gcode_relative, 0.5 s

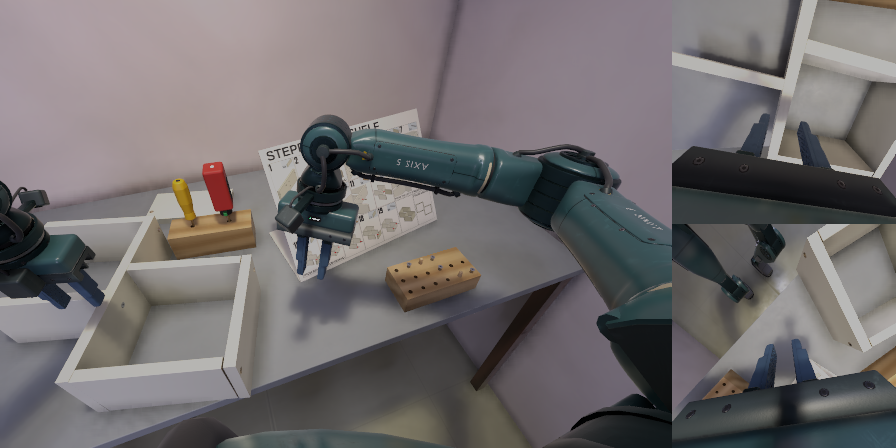R 430 -119 182, -13 20 -97, 57 82 9, 23. L 513 229 175, 8 -3 -100, -28 -96 0, 40. Base. Head -22 42. Camera 107 -31 579, 69 -28 -67, -37 -93 0

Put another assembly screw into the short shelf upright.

T1 G91 G1 X-15.4 Y-120.2 Z-7.0 A8.3 B7.6 C-19.2 S22.8
